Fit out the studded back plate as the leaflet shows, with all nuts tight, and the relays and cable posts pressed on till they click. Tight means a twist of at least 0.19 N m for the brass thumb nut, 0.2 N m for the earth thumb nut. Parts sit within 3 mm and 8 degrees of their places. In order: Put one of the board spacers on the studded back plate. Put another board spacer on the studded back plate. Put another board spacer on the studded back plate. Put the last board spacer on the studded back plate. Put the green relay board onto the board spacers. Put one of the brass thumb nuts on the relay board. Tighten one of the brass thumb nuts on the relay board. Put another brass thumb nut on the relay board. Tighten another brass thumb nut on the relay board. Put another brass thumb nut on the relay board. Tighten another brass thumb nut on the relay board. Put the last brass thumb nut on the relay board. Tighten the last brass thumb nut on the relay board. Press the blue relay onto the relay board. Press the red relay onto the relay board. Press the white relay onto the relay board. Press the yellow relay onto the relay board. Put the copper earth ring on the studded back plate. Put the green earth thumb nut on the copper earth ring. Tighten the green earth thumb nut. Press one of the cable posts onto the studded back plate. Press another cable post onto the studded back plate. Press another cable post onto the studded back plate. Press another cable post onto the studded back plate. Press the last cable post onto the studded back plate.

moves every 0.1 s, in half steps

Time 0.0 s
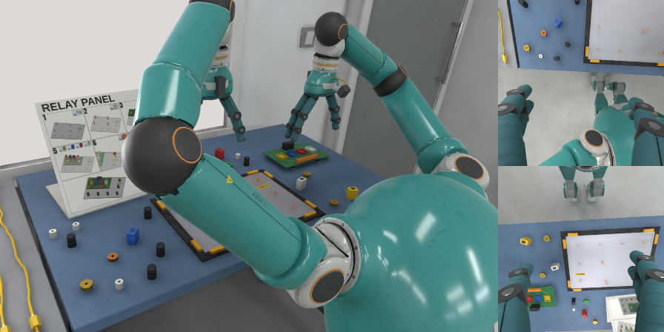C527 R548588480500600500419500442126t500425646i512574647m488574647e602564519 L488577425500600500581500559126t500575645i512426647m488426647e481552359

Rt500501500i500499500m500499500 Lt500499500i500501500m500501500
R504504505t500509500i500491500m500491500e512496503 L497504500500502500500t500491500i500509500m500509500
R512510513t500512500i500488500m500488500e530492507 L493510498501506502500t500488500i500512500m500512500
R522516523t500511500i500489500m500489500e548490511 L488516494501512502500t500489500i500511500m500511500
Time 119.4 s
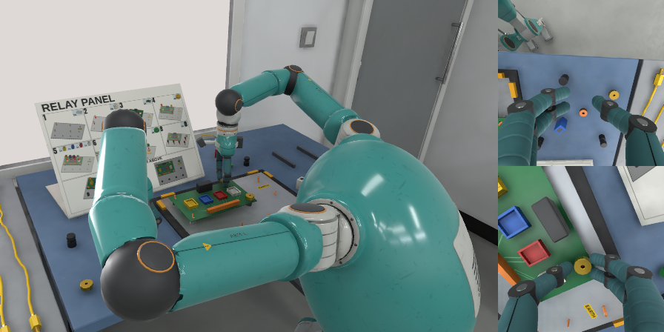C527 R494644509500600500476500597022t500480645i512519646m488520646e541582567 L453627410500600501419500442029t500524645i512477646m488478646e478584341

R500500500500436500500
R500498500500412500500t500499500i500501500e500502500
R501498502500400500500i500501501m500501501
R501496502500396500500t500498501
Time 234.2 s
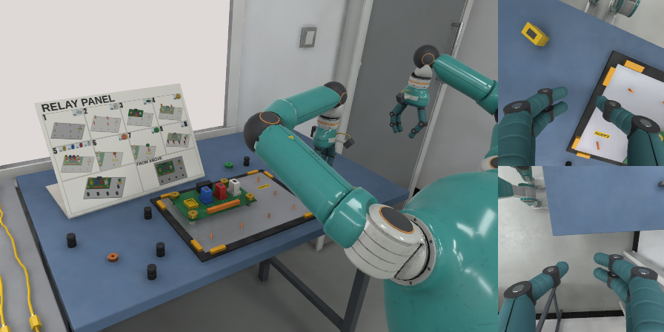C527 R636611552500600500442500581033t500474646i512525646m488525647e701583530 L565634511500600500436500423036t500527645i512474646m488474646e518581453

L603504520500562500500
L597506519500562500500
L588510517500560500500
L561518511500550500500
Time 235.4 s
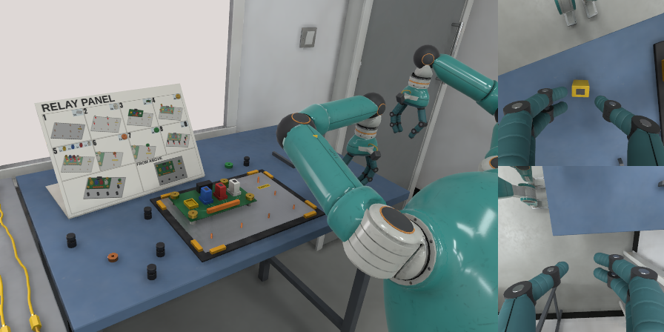C527 R636612552500600499442500581033t500474646i512525646m488525647e701583530 L592641515500600500403500476036t500527645i512474646m488474646e536586466

L502534496500498500500
L499530498
R500500500 L499524498
L500512500
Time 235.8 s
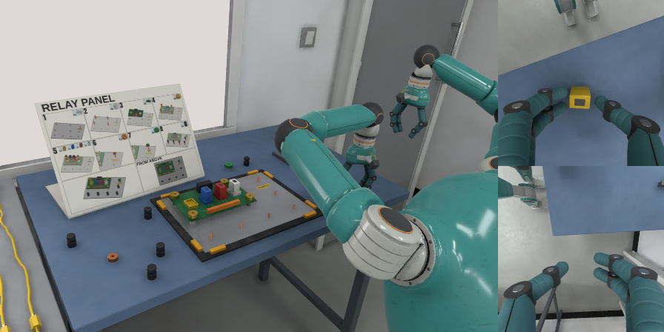C527 R636611552500600500442500581033t500474646i512525646m488525647e701583530 L592647514500600500403500476036t500527645i512474646m488474646e535589466

hold
hold
Lt500496500i500503500m500503500
Lt500489500i500510500m500510500
Lt500494498i500504499m500504499
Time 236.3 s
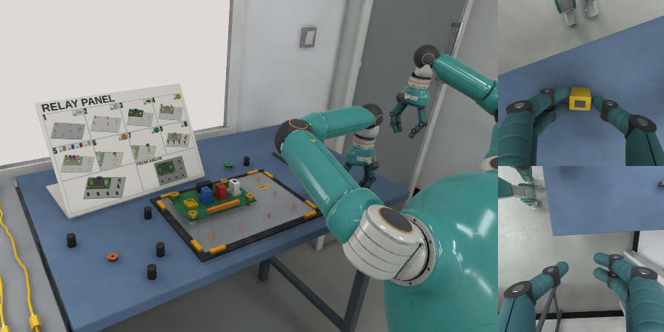C527 R636611552500600499442500581033t500474646i512525646m488525647e701583530 L592648514500600500403500476026t500522646i512478646m488479646e535589466

Lt500498500i500501500m500502500
Lt500495498i500503499m500503499
Lt500485495i500510497m500511497
Lt500477491i500517495m500517495
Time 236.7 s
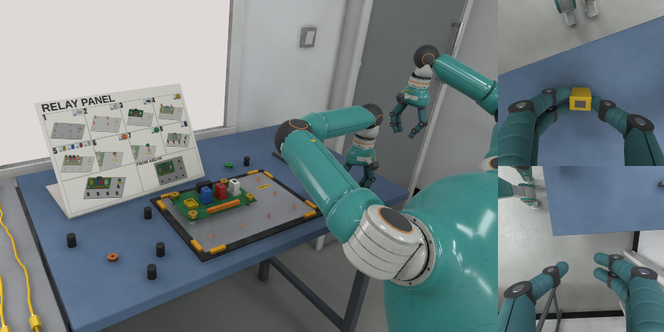C527 R636611552500600499442500581033t500474646i512525646m488525647e701583530 L592648514500600500403500476023t500519645i512479646m488479646e535589466

Lt500476490i500519494m500519494
Lt500478490m500519493
hold
hold
Li500518493
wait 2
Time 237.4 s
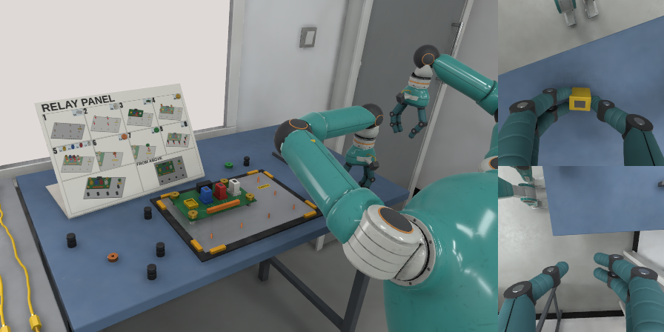C527 R636611552500600499442500581033t500474646i512525646m488525647e701583530 L592648514500600500403500476022t500519645i512480646m488480646e535589466

L500484500
L495464496
L474450489500492500500
L449446479500480500500
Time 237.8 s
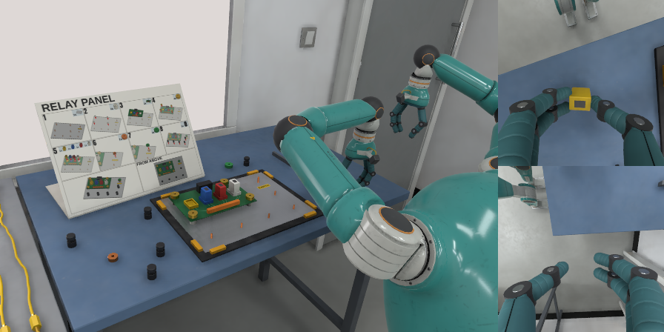C527 R636612552500600499442500581033t500474646i512525646m488525647e701583530 L589641513500600500404500473022t500519645i512480646m488480646e533586464

L429460466500470500500e439470456
L415478454500462500500
L412490446499458498500
L414496439499458498500
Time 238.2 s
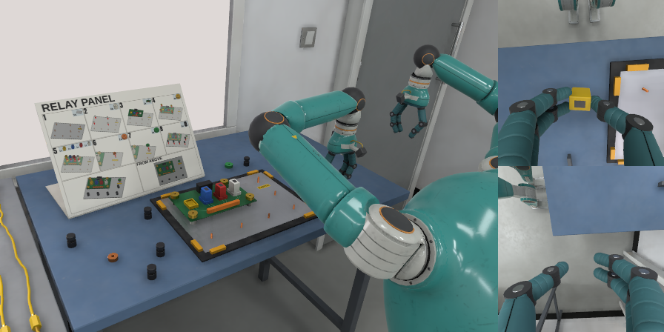C527 R636612552500600499442500581033t500474646i512525646m488525647e701583530 L572635504501600500415501448022t500519645i512480646m488480646e517582453

L416498438498458501500
L419498436498458501500e438490421
L421496435497458500500e442492416
L418496434499458498500e447494410
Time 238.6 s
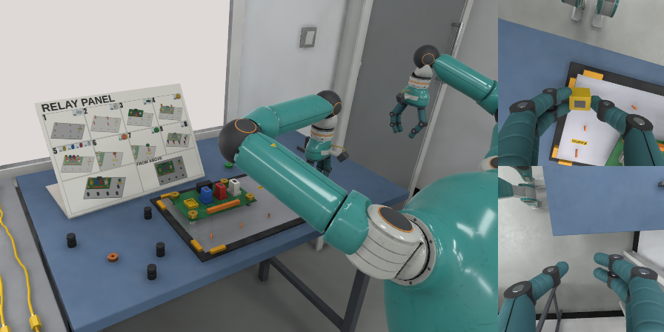C527 R636611552500600499442500581033t500474646i512525646m488525647e701583530 L554634490500600500436500423022t500519645i512480646m488480646e502581435

L417498437500458500500
L416498438498458501500
L414496442498458501500
L412496446500458500500
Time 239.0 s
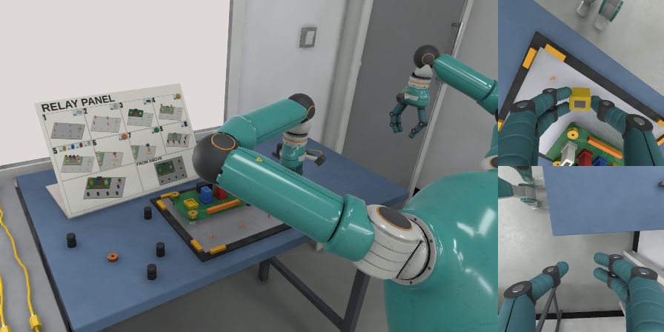C527 R636612552500600499442500581033t500474646i512525646m488525647e701583530 L535634476500600500464500407022t500519645i512480646m488480646e493581414

L408496454499460498500
L405496464497458500500e491498424
L402496473498458501500
L398494484501458502500
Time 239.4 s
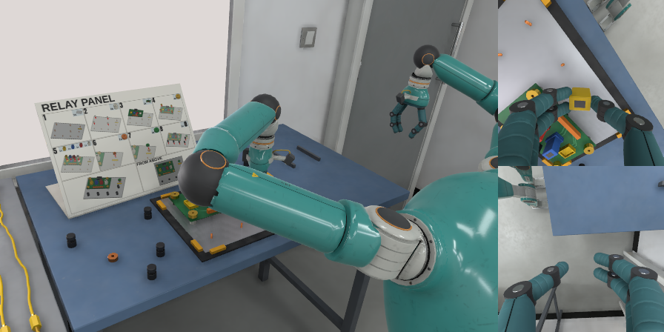C527 R636612552500600499442500581033t500474646i512525646m488525647e701583530 L514633468501600500495500400022t500519645i512480646m488480646e490581397

L396496498500458500500
L397498510498458501500
L400498523498458501500
L402498533500458500500
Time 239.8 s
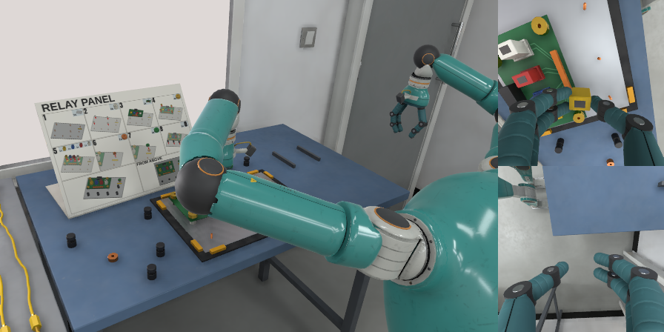C527 R636611552500600500442500581033t500474646i512525646m488525647e701583530 L491632470501600499527499404022t500519645i512480646m488480646e490583396

L411502542501460502500e502500546
L423508543500460503500
L450514533500466503500t500479491i500519493
L476522518501476502500
